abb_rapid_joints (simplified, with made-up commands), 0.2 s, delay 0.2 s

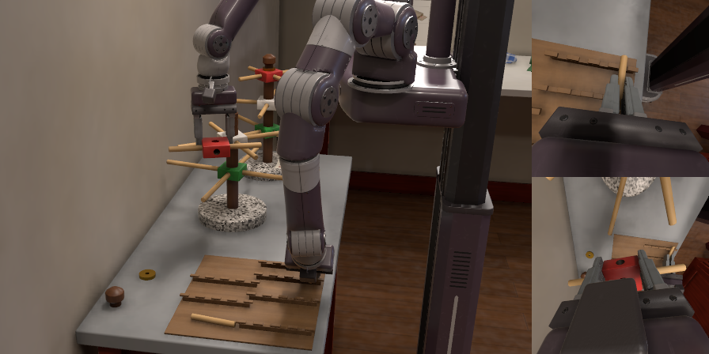R joints -44 52 13 74 0 41 115, 411 151 260, 0 0 -100, -95 -32 0, 57. L joints 63 75 49 66 34 36 -8, 176 254 22, 0 -71 -71, -100 0 1, 11. Torso joints 872. Base. Camera 70 1538 763, 15 -91 -38, -99 -17 1
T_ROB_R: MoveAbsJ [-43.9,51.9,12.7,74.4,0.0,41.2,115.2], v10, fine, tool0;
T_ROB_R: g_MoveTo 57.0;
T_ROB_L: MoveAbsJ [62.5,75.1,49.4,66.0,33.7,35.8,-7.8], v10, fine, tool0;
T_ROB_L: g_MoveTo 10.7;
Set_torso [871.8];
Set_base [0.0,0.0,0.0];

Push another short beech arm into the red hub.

T_ROB_R: MoveAbsJ [-43.9,51.8,12.8,74.5,0.1,41.1,115.1], v10, fine, tool0;
T_ROB_R: g_MoveTo 47.0;
T_ROB_L: MoveAbsJ [60.8,59.0,53.7,76.7,40.2,37.0,-11.2], v400, fine, tool0;
T_ROB_L: g_MoveTo 0.0;
Set_base [-0.1,0.2,0.0];
